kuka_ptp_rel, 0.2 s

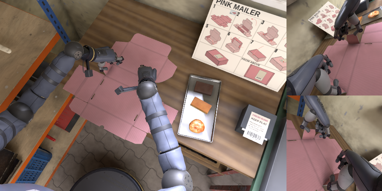R joints 48 12 -54 76 30 -58 19, 644 11 86, 9 5 -99, 86 50 11, 26, tips 16 19 107, 16 76 107, 6 44 74, -10 40 66, -22 39 60. L joints 37 21 -23 76 47 -68 -25, 649 177 82, 4 -3 -100, -77 64 -5, 26, tips 16 -19 106, 16 -75 108, 6 -43 75, -10 -40 66, -21 -39 60. Torso joints 766. Base. Camera 289 -228 981, 31 22 -93, 46 -89 -6

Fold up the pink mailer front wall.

R: PTP_REL {A1 -6.49, A2 1.27, A3 -0.50, A4 11.02, A5 -10.87, A6 -4.13, A7 10.31}
L: PTP_REL {A1 -0.64, A2 -0.28, A3 -3.17, A4 0.06, A5 3.82, A6 -3.43, A7 -6.94}
